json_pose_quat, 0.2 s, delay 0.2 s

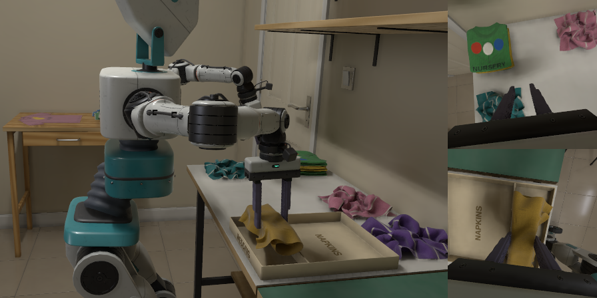R 352 -310 76, 5 0 -100, -100 0 -5, 58. L 505 260 149, 34 -1 -94, -1 -100 0, 40. Base. Camera -30 -1318 513, 23 94 -23, 97 -23 5
{"right": {"position": [0.352, -0.310, 0.076], "rotation": [0.016, -0.705, 0.708, -0.018], "gripper": 0.058}, "left": {"position": [0.505, 0.260, 0.149], "rotation": [0.002, 0.985, -0.006, 0.172], "gripper": 0.040}, "base": [0.000, 0.000, 0.000]}

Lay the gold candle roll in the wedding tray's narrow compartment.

{"right": {"position": [0.357, -0.311, 0.076], "rotation": [0.076, -0.701, 0.705, -0.078], "gripper": 0.048}}
